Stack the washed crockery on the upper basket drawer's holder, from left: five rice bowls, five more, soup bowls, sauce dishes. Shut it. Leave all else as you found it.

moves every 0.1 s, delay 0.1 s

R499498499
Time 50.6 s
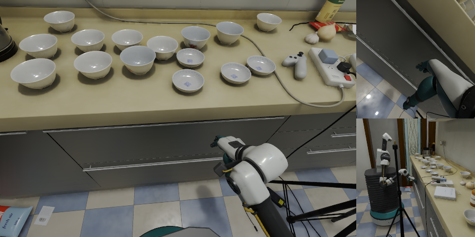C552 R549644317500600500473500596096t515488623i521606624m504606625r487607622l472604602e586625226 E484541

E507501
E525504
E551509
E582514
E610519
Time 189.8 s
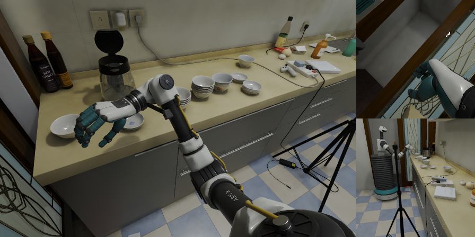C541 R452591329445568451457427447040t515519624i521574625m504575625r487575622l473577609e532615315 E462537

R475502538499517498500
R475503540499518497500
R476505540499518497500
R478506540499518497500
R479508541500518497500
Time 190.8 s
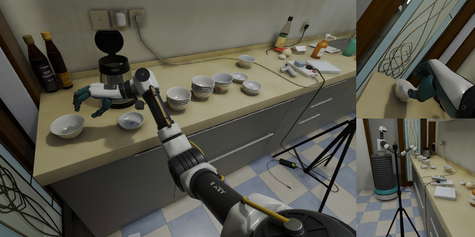C541 R429602370434574485428432486040t515519624i521574625m504575625r487575622l473577609e515607318 E462537

R497504503
R499499500
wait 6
R500498498
hold
hold
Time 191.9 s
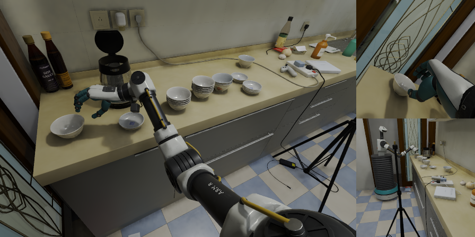C541 R427604373434575488427433487040t515519624i521574625m504575625r487575622l473577609e514607318 E462537

R496507497t500505500i500495500m500495500r500495500l500494500
R492517496500501500500
R489523495i500495500m500495500r500495500l500494500
R490521496t500504500i500494500m500495500r500495500l500495500
R491519496t500504500i500495500m500495500r500495500l500495500
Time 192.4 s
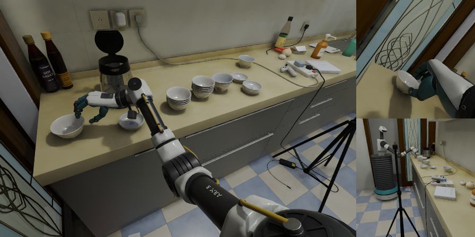C541 R424613372434574489427433488029t515524624i521568626m504569625r487568622l473569609e512609315 E462537

R493516497t500504500i500494500m500495500r500495500l500495500
R494512497t500504500i500494500m500495500r500495500l500496500
R496508497t500505500i500494500m500495500r500495500l500496500
R498503497t500505500i500494500m500495500r500494500l500496500
Rt500505500i500494500m500495500r500494500l500496500
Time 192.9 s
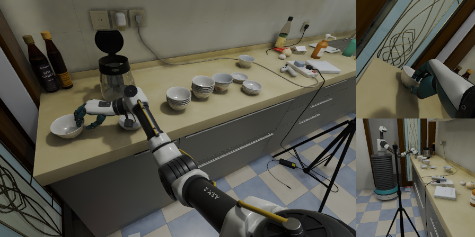C541 R421619371434574489427433488015t515530624i521560626m504561625r487561622l472563609e510609314 E462537

Rt500505500i500494500m500495500r500494500l500496500
Rt500505500i500493500m500495500r500494500l500496500
Rt500505500m500495500r500494500l500496500
Rt500505500m500495500l500495500
Rt500507498i500494498m500499499r501497499l500492500
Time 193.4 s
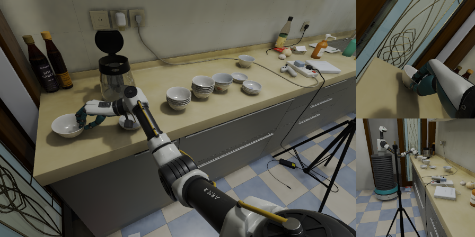C541 R421619371434574489427433488002t515536625i521552626m504554626r487553622l472557609e510609314 E462537

Rt502522491i499486494m500496497r501496498
R499499499500500501500t504535481i498479489m501493495r501494497
Rt505538478i497477488m501492495
Rt504537479i496475488m500493497
R500497498t504535480i497473487r501494497
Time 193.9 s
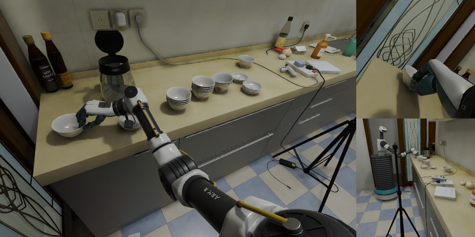C541 R421619371434574489427433488000t516540623i521553626m505550623r487552622l472549609e510609314 E462537

R500493498
R500488499m501493496
R500480499
R501472499
R505464498500503498500
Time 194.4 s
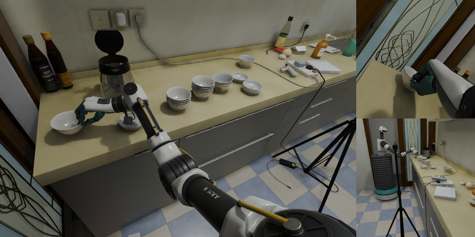C541 R421614371434574489427433488000t517539624i522552626m504550623r487551621l472549609e510609314 E462537

R511458499500507497500
R518452498500510497500
R523450497500511497500
R528449496500512498500
R530452495501512499500
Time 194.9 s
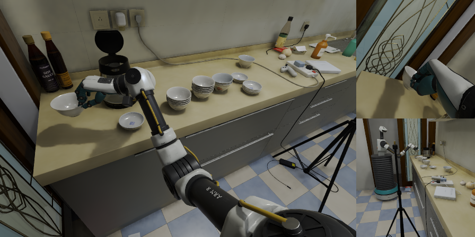C541 R429592371437577498423437499000t517539624i522552626m504550623r487551621l472549609e513610315 E462537

R534455494502513499500
R537459494502514499500t502535480r501495498
R541463496502516499500
R542468498502518499500
R541477503501519499500
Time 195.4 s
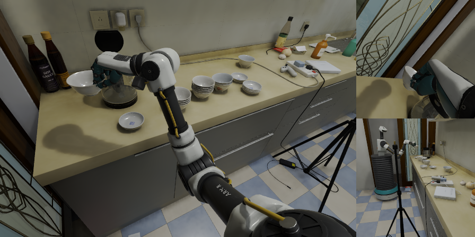C541 R449571370440578517424438518000t516539624i522552626m504549623r487551622l472549609e523610318 E462537

R539484508500519500500
R537492513500519500500
R536497517500520501500
R534501520500519501500
R532504523500519501500
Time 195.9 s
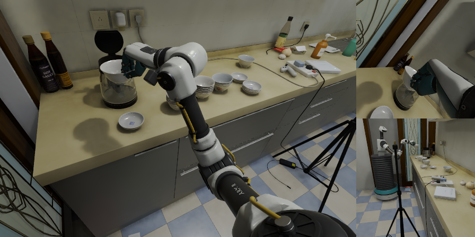C541 R469566377449578537435437543000t516539624i522552626m504549623r487551622l472549609e538611320 E462537

R532508525500519502500
R532511526501519502500
R533513527502520502500
R533515527503520502500
R535519528504519501500
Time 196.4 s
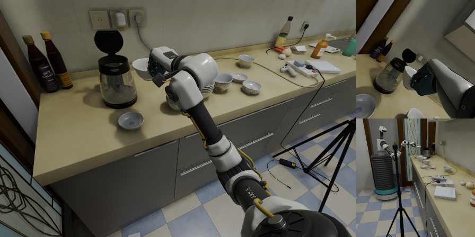C541 R489573394463576554458435563000t516539624i522552626m504549623r487551622l472549609e553613316 E462537

R536522527506518500500
R535527524508517499500
R534530521508516498500
R527528513508511497500
R520523505507507497500
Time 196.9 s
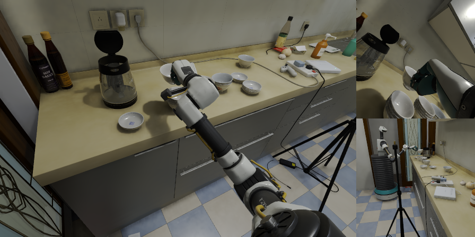C541 R506586406481570569474428565000t516539624i522552626m504549623r487551622l472549609e564616309 E462537

R512515500505504498500
R505506499
R501501500501501499500t501535480
hold
hold
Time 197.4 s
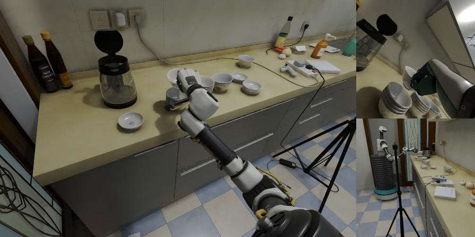C541 R510592408486566574475425562000t516539624i522552626m504549623r487551622l472549609e569617304 E462537

R500497498
R500499498500500500500
R499510499496500500500
R499521500493500501500
R499524501492500501500
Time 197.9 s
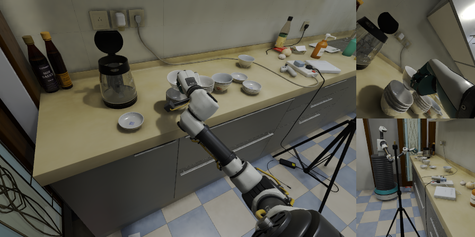C541 R510597408486570570476429566000t516539624i522552626m504549623r487551622l472549609e569618304 E462537

R499522501492500501500
R499515500494500500500
R499510499496500500500
R499504499498500500500
hold
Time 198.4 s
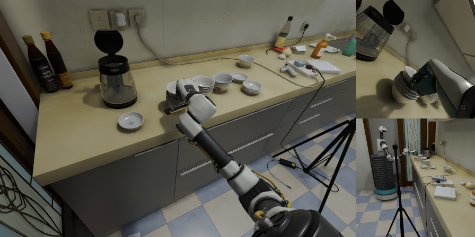C541 R510605408486576563476435573000t516539624i522552626m504549623r487551622l472549609e567619303 E462537

hold
R500497498
Rt500527487i497479490m501495497r501496498
R500498498t500510496i499493497m500498499r500499499
Rt500499500i500501500m500501500r500501500l500501500
Rt500497500i500503500m499503500r500503500l500504500
Rt500496500i500505500m500505500r500505500l499505500
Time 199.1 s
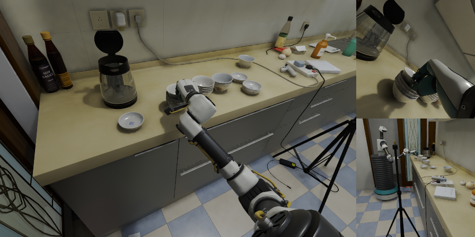C541 R510606408486576563476436573000t516537624i522554626m504551624r487552622l472550609e567620303 E462537

Rt499484500i499519499m500518501r500514500l499519501
Rt499480499m500515501r500517500l499518501
Rt499479499m500515501
Rt499482500r500508500l501509499
Rt499493501i500501500
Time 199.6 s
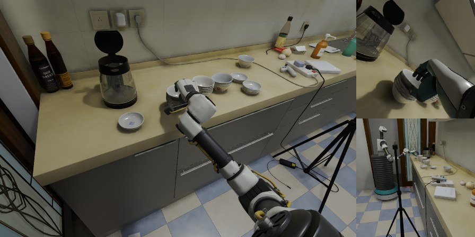C541 R510605408486576563476435573034t516520623i521572625m504568624r487569622l471569610e567620303 E462537

Rt500505501
Rt500509501l501501500
R500497498
R500494496t500504500
R501490493
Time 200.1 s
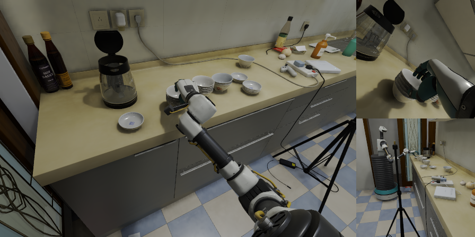C541 R510605408486576563476436573037t515520624i521573625m504572625r487573622l473575609e567619303 E462537

R502484489
R502478488
R502469489
R500463491
R491472490498496499500
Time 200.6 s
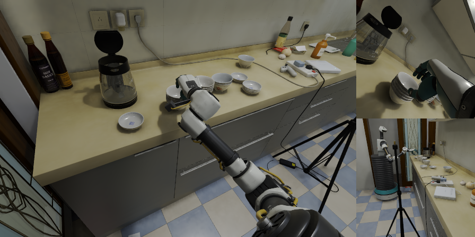C541 R511595403486576563476435573036t515521624i521573625m504572625r487573622l473574609e572614306 E462537

R481488487496491499500
R473503482496487499500
R470513479496485499500
R467518477496483499500
R467518475497482500500
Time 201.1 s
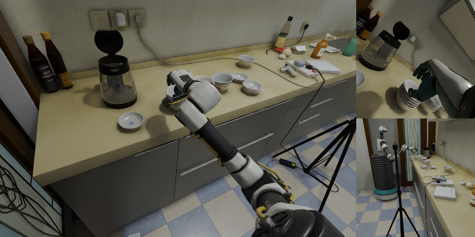C541 R501593396477580556463440571036t515521624i521573625m504572625r487573622l473574609e568616307 E462537

R467518473498483500500
R467517472498483501500
R467516472499483502500
R470516474500484503500
R475516478500487503500
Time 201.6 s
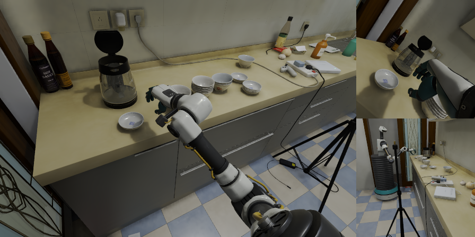C541 R484603383462582543444442559036t515521624i521573625m504572625r487573622l473574609e561623301 E462537

R481514483501491503500
R489509489501495502500
R495503494
R498499498500499500500
R499499499
